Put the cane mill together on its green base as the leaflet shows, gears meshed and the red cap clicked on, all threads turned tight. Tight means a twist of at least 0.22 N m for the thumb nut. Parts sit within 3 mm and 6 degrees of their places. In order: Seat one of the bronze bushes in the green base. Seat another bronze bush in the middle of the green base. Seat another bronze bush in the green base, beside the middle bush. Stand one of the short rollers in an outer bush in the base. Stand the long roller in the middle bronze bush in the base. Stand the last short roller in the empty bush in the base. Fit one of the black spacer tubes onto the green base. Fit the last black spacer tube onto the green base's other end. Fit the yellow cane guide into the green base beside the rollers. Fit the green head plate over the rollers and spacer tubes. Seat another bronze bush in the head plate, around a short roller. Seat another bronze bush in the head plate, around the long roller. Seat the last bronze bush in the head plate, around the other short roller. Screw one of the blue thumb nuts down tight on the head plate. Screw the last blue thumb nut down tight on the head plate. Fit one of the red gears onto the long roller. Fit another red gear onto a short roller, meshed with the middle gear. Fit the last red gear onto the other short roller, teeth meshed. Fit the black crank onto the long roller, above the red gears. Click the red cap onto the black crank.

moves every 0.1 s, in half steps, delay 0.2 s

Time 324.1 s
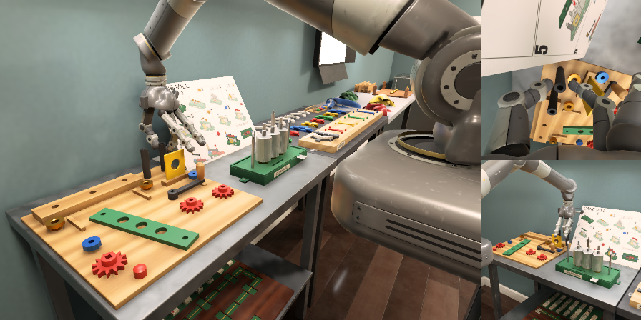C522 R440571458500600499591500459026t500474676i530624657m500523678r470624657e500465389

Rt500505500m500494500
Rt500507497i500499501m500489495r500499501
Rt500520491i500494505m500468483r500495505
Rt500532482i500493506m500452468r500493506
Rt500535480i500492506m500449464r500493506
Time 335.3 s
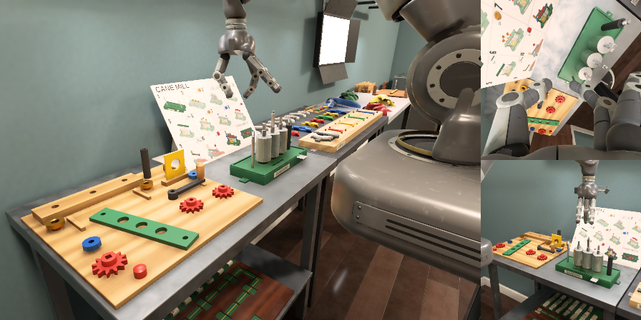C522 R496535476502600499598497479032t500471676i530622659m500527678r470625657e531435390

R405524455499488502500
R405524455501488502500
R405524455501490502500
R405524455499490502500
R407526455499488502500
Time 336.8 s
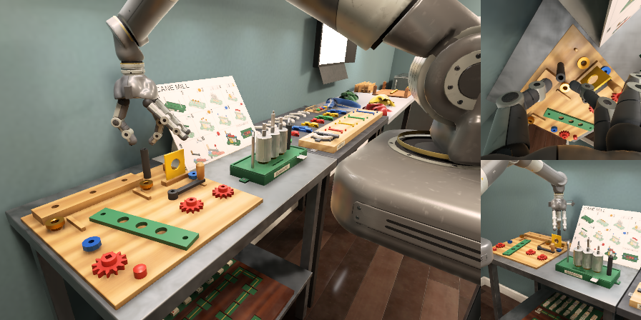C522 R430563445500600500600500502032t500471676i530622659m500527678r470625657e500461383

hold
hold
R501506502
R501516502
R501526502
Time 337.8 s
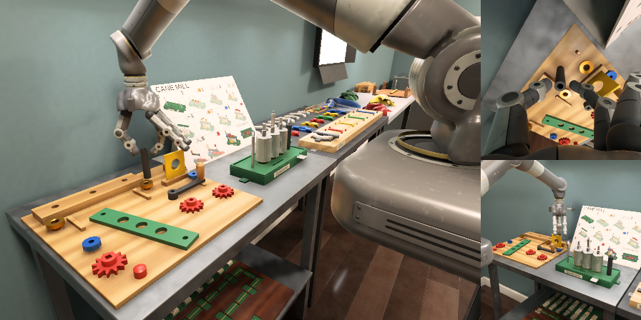C522 R430571445500600499600500502032t500471676i530622659m500527678r470625657e499464384

hold
hold
Rt500505500i500503498m500495500
hold
hold
Rt500505500m500495500
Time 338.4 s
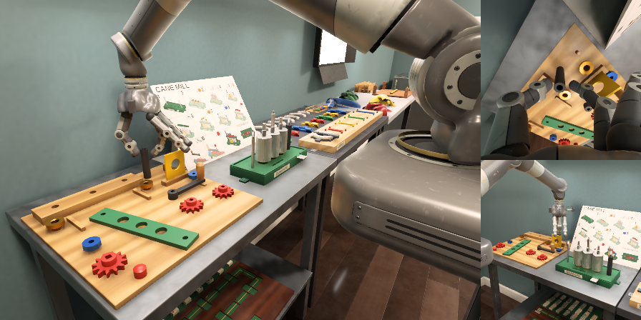C522 R431571445500600499600500502031t500472676i530623659m500526678r470625657e498464384

Rt500504500m500495500
Rt500504500
Rt500505498i500499501m500491497
Rt500519492i500494505m500471486r500496503
Rt500531483i500493506m500454471r500493506
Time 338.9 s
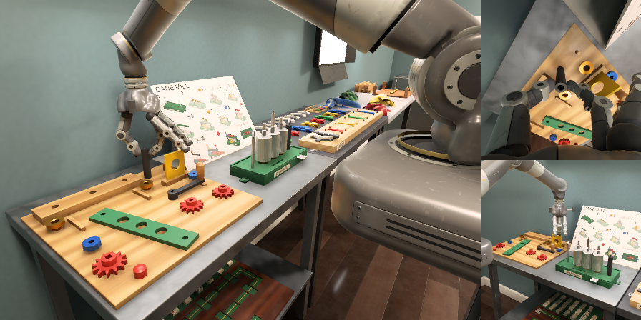C522 R431571445500600500600500502018t500478676i530625657m500520678r470625657e498464384

Rt500535481i500492506m500450466r500493506
R500494500i500492506m500450466r500492506
R500484500i500492506r500492506
R500466500i500492505r500492506
R500444500i500492505r500492505
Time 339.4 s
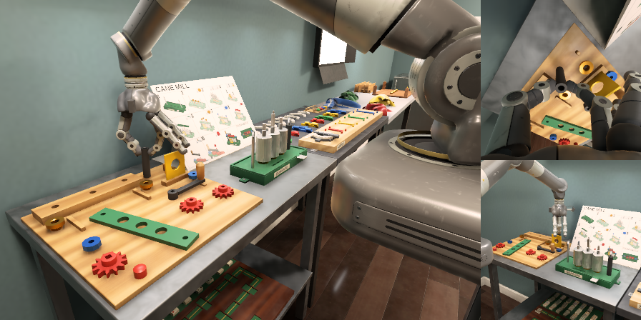C522 R431571445500600500600500502014t500481674i530615665m500518677r470615665e498464384

R508424500i500492505r500492505
R520408502i500492505r500493504
R542410506501502498500i500492505r500493504
R568426509i500492504r500494503e550434491
R589448508
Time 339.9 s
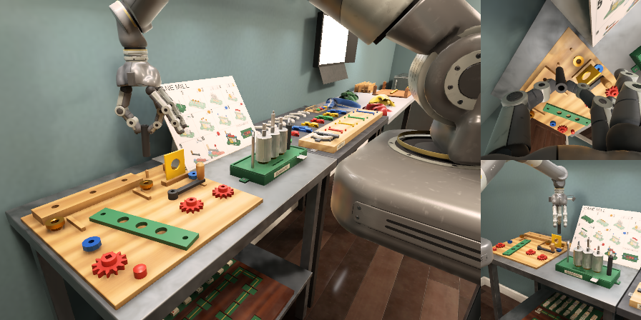C522 R433554445499600500600501502014t500481674i530604672m500518677r470605671e503456382

R601464512498502499500r500496502
R605476511i500498501r500496502
R605478511
R607478511
R607476511501502498500
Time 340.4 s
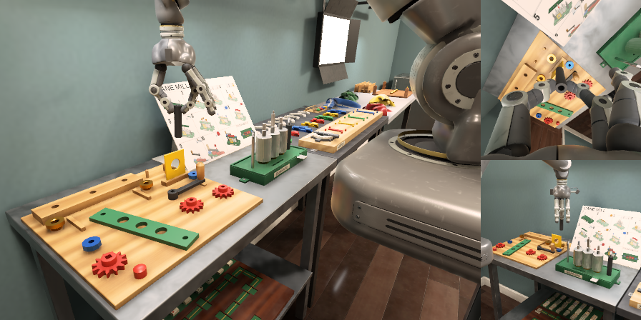C522 R459540448499600500600501501014t500481674i530595676m500518677r470597676e519438378

R604478513
R603478512
R605478511499502498500
R605478511
R595484510
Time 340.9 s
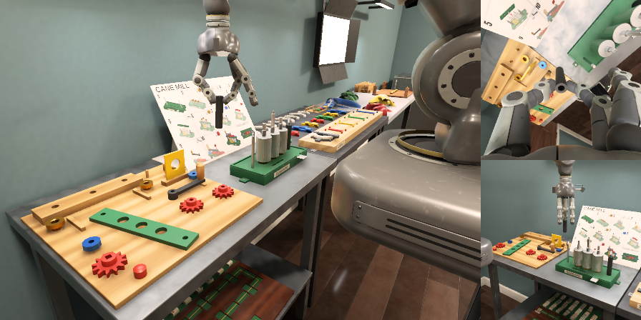C522 R489534451500600500600500500014t500481674i530595676m500518677r470596676e535426374

R582496511
R556508507
R526516503
R506516500500502500500
R500512500
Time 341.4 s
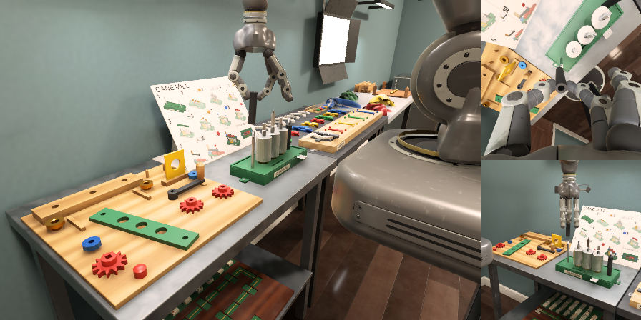C522 R510532453500600500600500499014t500481674i530595676m500518677r470596676e547421372

R500506500
R500504500
hold
R500502500
hold
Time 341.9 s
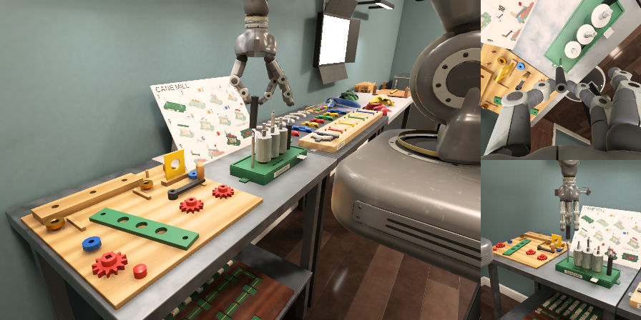C522 R511535453500600500600500498014t500481674i530595676m500518677r470596676e546421373

hold
hold
R498506501500500494500
R496512501501500490500
R494514500
R498514499501500496500
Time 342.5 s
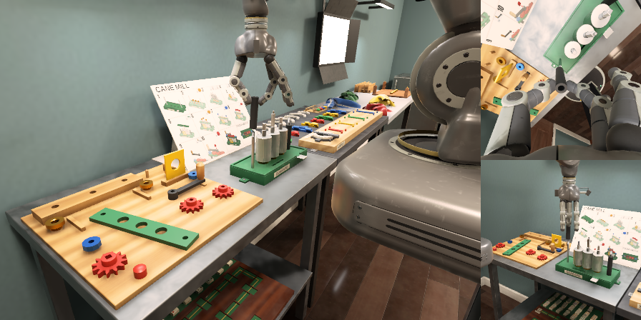C522 R511536453502600500600498498014t500481674i530595676m500518677r470596676e545421373

R502512501
R500512500
R500514500
R500518500
R501520498
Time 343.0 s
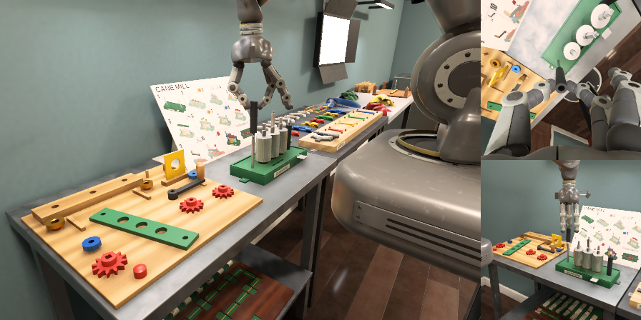C522 R510539453505600501600495498014t500481674i530595676m500518677r470596676e542423374

R501520498
hold
hold
hold
R501522498
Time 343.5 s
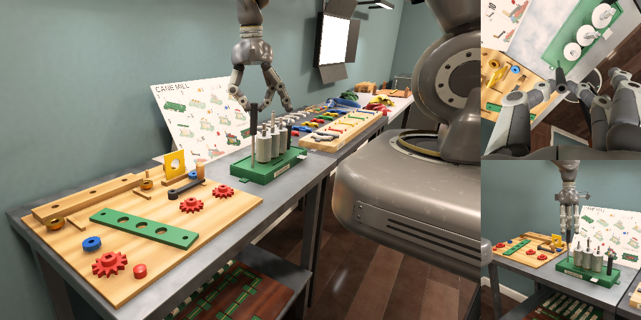C522 R510540454505600501600495498013t500481674i530595676m500518677r470596676e542423375

R501528498
R501532498
R501534498
R501534498
R500536500
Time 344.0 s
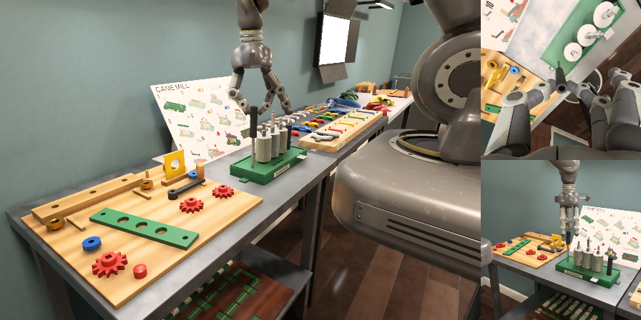C522 R510542454505600501600495498013t500481674i530595676m500518677r470596676e541424375

R500544500
R501554498
R501560498
R501562498
R501564498
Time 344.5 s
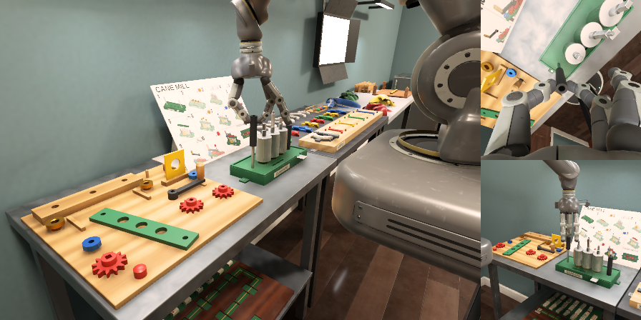C522 R510551454505600501600495499013t500481674i530595676m500518677r470596676e538426378

R501564498
R501564498
R502562499
R502552499
R501542498
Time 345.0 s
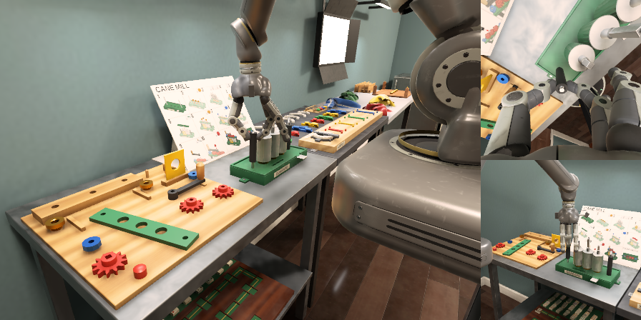C522 R510563454505600501600495499013t500481674i530595676m500518677r470596676e533430382

R501530498
R501522498
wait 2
Rt500517493m500471487
Rt500499500m500499500
Rt500498500m500501500
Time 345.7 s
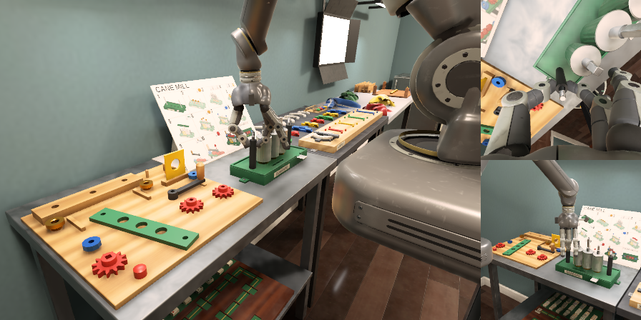C522 R510568454505600501600495498013t500482674i530595676m500518677r470596676e531432385

Rt500497500m500501500
Rt500497500m500502500
Rt500491501i500508496m500508500r500508496
Rt500479501i500517491m500518500r500517490
Rt500473501i500523486m500524500r500517490
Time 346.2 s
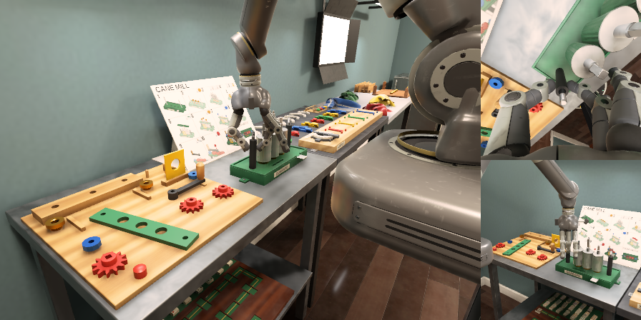C522 R510570453506600500600494499020t500478674i530595676m500521677r470596676e530433385

Rt500476501i500519487m500522500r500516489
Rm500514500r500514490
Ri500507494r500510492
Ri500505496r500506495
Rr500503497
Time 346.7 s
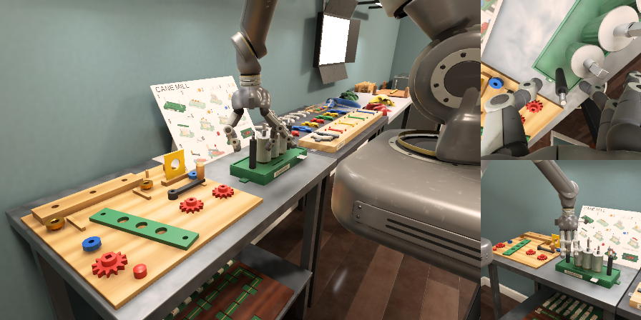C522 R510570453505600500600495498070t500452675i530618663m500546678r470616664e530433385

hold
R500496500
R500486500i500501499
R500468500
R500448500i500502498
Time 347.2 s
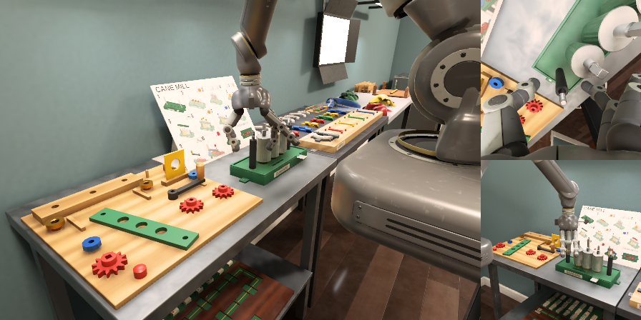C522 R510570453505600500600495498079t500448676i530623658m500550678r470624657e530433385

R496426499502494501500
R488410497504488501500
R476404491508480500500
R458410486512472501500
R442420484513470504500
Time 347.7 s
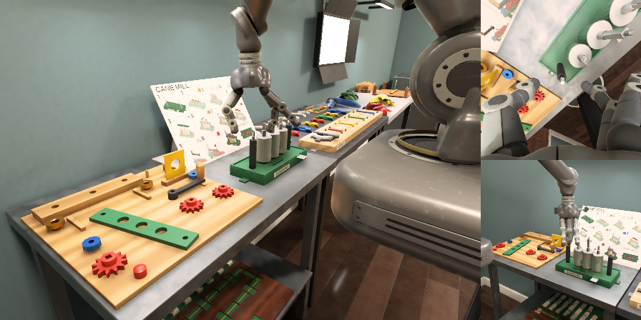C522 R509553453504600503600496503079t500448676i530623659m500550678r470624657e537426378

R428432482513468504500
R419448479513468504500
R409460475513468506500
R406474474512468508500
R403484475512468510500
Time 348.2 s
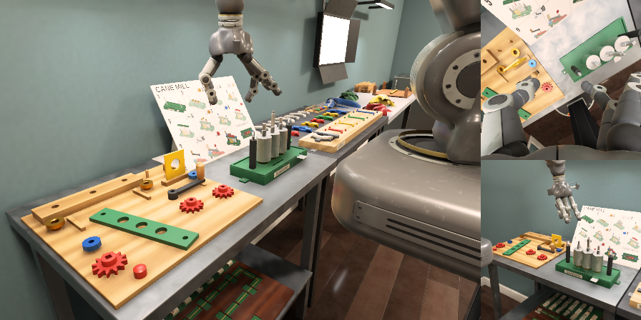C522 R492532449499599516595496531079t500448676i530623659m500550678r470624657e545420366

R405506475512468510500
R409528477511466511500
R424554481511468511500
R444578486509468513500
R461594489509468513500
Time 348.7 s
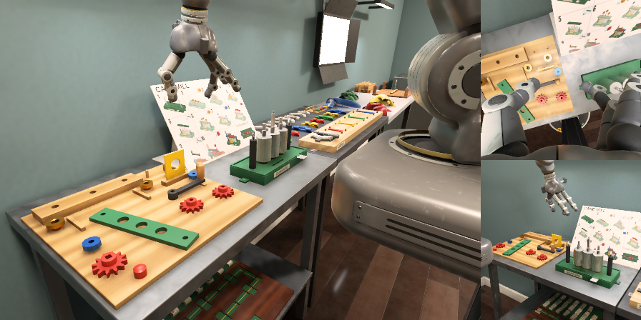C522 R465531442485596525581498559079t500448676i530623659m500550678r470624657e540421364

R479600494509472513500
R490594497506480510500
R498582499502488507500
R500564500501494504500
R502542501
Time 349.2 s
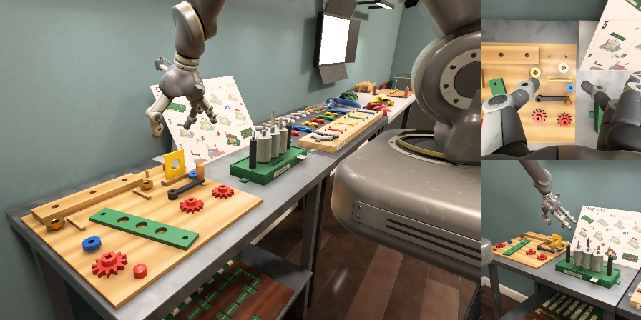C522 R454555439469592526562499578079t500448676i530623659m500550678r470624657e532427373

R504522499
hold
R502500501
hold
hold
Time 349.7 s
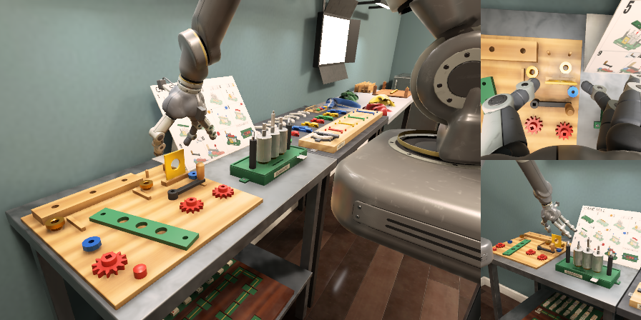C522 R454565439467591525560500580079t500448676i530623659m500550678r470624657e529430378

hold
R499508502
R499516504
R499524504
R501530502
R499526502
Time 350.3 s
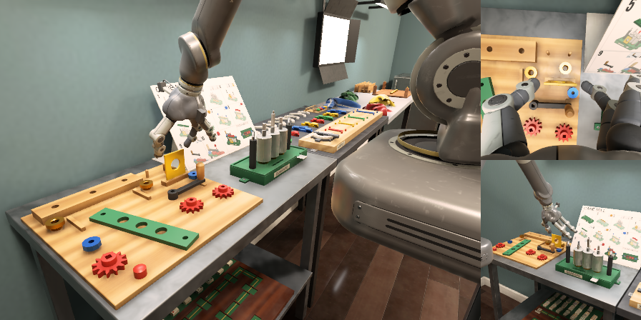C522 R454567440467591525560500580079t500448676i530623659m500550678r470624657e528431379

R500518500
R501510498
hold
hold
Rt500504500i500502498m500496500
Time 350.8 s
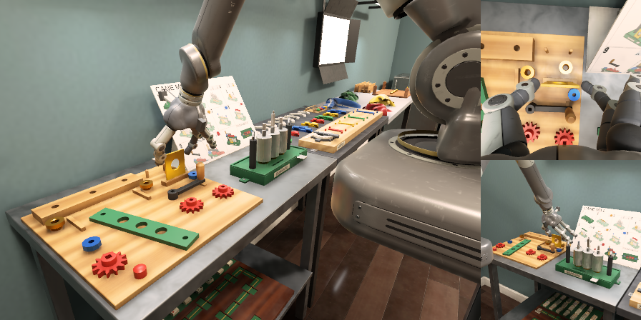C522 R454573440467591525560500580079t500448676i530623659m500550678r470624657e526434382

Rt500505500m500495500
Rt500505500m500495500
Rt500505500m500495500
Rt500505500m500495500
Rt500505500m500495500
Rt500503500
